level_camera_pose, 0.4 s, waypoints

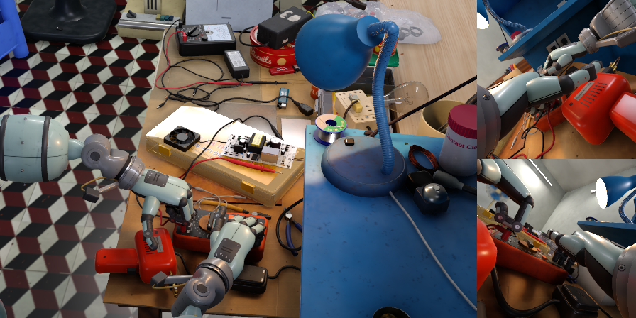R 65 993 997, 31 69 65, 34 -72 61, 0, tips 64 91 85, 23 60 117, 5 63 124, -12 58 117. L -45 1000 1029, 34 94 -7, -92 35 16, 0, tips 113 -35 63, 21 -42 63, 7 -38 63, -10 -38 59. Camera 1029, 4 62 78, 100 -6 0
R516748499531569565534428561000t500500500i500500500m500500500r500500500 L489750507534594493408535516000t500500500i500500500m500500500r500500500

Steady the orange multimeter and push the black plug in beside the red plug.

R517750499531570564535429561000i500501500m500497499r500498500 L488753507534594493407535515000m497493502r500500501
